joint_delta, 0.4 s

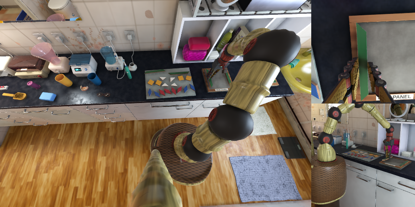R joints 21 23 29 80 0 47 -30, 614 -228 59, 0 0 -100, 15 -99 0, 20. Torso joints 247. Camera 35 193 812, 36 3 -93, 9 -100 0

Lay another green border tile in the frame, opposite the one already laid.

R499500501501500498501496
